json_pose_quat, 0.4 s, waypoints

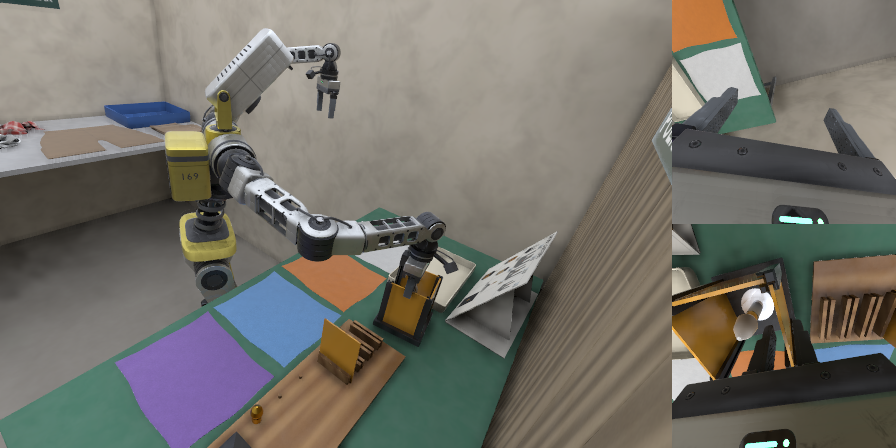R 452 -526 997, 0 0 -100, -80 -59 0, 22. L 453 190 1312, 0 0 -100, 0 100 0, 110. Base. Camera -99 -1059 1596, 41 76 -50, 91 -41 13
{"right": {"position": [0.452, -0.526, 0.997], "rotation": [0.001, -0.893, 0.450, 0.000], "gripper": 0.022}, "left": {"position": [0.453, 0.190, 1.312], "rotation": [0.000, 0.001, -1.000, 0.000], "gripper": 0.110}, "base": [0.000, 0.000, 0.000]}

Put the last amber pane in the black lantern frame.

{"right": {"position": [0.421, -0.534, 1.036], "rotation": [0.000, -0.889, 0.458, 0.000]}}
